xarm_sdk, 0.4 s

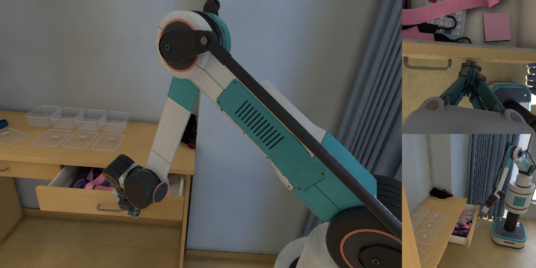R 496 -401 682, -6 -38 -92, -99 17 0, 0. Camera 325 286 1341, -4 -90 -44, -100 0 9
arm.set_servo_cartesian([496.3, -400.9, 681.7, 180.0, -22.7, -99.5])
arm.set_gripper_position(0)

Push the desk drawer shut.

arm.set_servo_cartesian([496.6, -488.7, 669.4, 179.9, -39.8, -99.5])
